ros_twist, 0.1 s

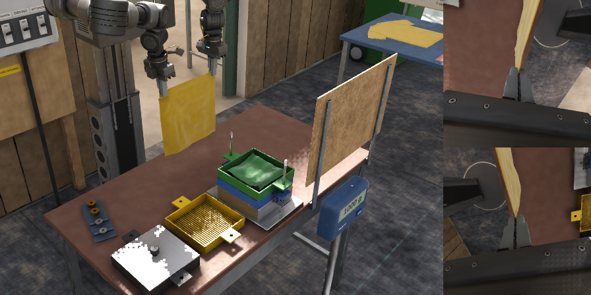R 350 -77 307, -1 11 -99, 100 1 -1, 2. L 348 168 307, -1 0 -100, -100 -1 1, 2. Base. Camera 1528 -982 1049, -58 60 -55, 71 70 1

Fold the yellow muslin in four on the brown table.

right_twist: {linear: {x: -0.089, y: 0.010, z: -0.026}, angular: {x: 0.21, y: 0.33, z: 0.00}}
right_gripper: {position: 0.000}
left_twist: {linear: {x: -0.091, y: 0.001, z: -0.022}, angular: {x: 0.00, y: 0.38, z: 0.00}}
left_gripper: {position: 0.000}
cmd_vel: {linear: {x: 0.000, y: 0.000}, angular: {z: 0.00}}
